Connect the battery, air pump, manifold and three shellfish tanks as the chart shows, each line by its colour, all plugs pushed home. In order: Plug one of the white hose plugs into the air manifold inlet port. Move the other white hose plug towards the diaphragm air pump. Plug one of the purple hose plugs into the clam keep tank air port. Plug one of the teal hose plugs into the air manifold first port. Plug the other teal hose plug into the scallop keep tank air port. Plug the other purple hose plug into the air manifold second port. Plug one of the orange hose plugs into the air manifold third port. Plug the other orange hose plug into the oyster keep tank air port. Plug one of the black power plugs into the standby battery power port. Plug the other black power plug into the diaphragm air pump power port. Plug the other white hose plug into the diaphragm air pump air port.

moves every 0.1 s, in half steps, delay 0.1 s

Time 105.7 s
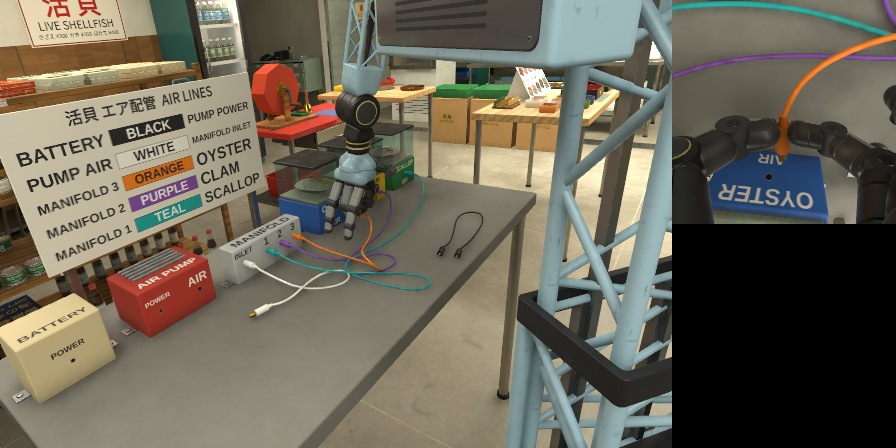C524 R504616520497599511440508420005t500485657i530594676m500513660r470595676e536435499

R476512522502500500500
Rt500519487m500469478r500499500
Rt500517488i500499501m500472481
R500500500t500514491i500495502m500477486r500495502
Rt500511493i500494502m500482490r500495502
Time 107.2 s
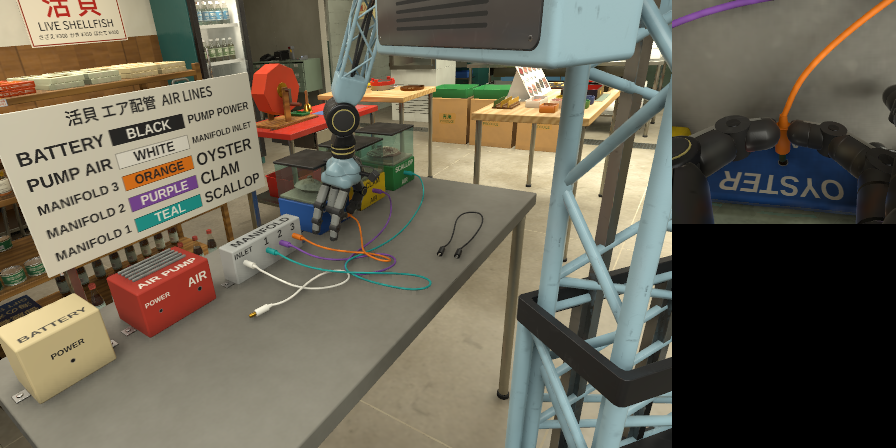C524 R496619529498599513437509423005t500484657i530594677m500513661r470594676e537442501

R494500500507498509500t500511493m500482490e486496495
R498498504507500509500t500512492m500481489
R500496506505500508500t500514491m500479488e535504513
R494494506505498508500t500511493i500499500m500483491r500499501
R490492505t500512492m500480488
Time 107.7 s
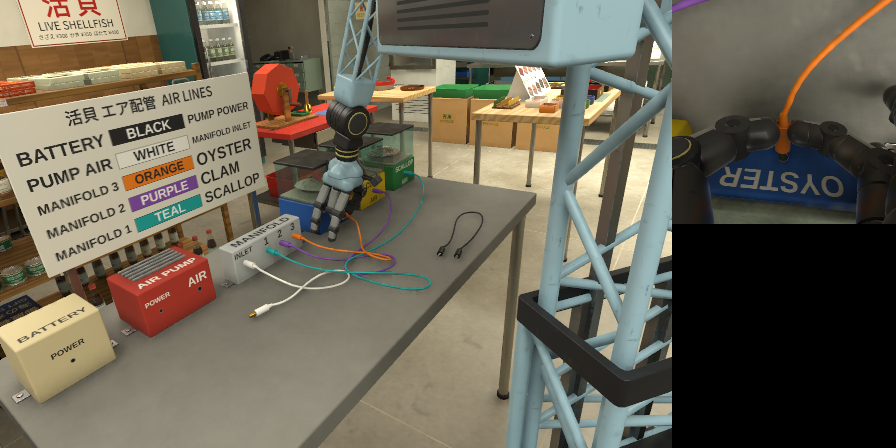C524 R496619529491598518437509423005t500485658i530594676m500513661r470594676e537442501

Rt500514490i500501500m500477485r500500501
Rt500516488m500474482r500501500
Rt500518487m500471479
Rt500520486m500469477r500501499
R496496502502500502500t500521485m500467475
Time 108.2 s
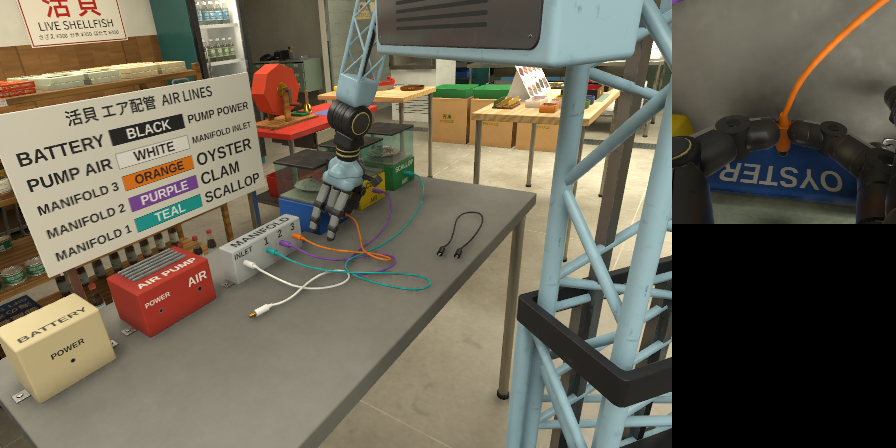C524 R495619530489597520437509423005t500485658i530595676m500513661r470595677e542442502

R496494502508500505500
R492492505510498507500r500499500
R489492509508498505500
R487492509506500500500
R485492509506500498500e488498497
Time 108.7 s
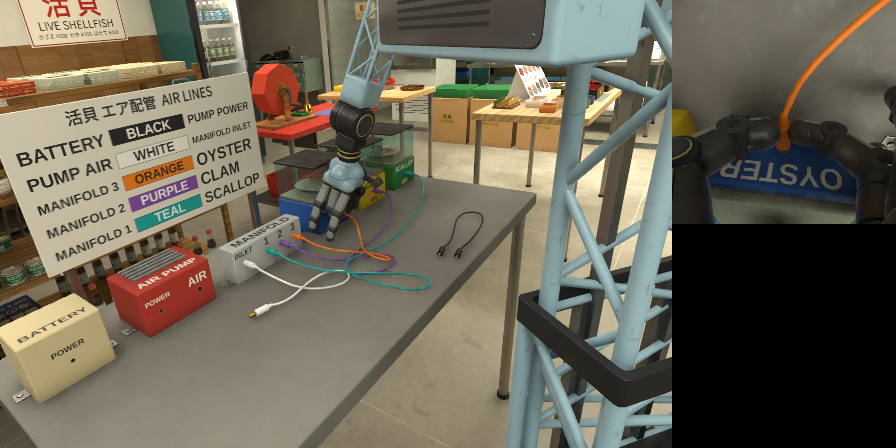C524 R494619530487596524438511423005t500485658i530595676m500513662r470594677e550446505

R483492511
R483492513
R481492515t500520486m500467473r500501500
hold
hold
